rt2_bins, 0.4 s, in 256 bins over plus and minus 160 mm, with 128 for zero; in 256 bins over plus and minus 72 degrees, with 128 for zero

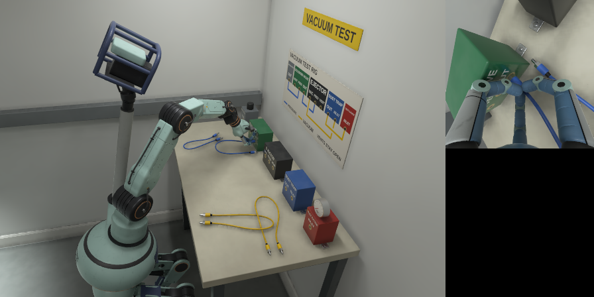R 582 327 52, 60 1 -80, -80 -3 -60, 3, tips 0 -4 128, 10 7 133, -10 7 133. Base. Camera 79 -973 911, 22 81 -55, 97 -25 2

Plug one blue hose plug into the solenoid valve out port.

0 125 128 128 128 128 128 255 128 128 128 127 128 128 128 128 128 128 128 128
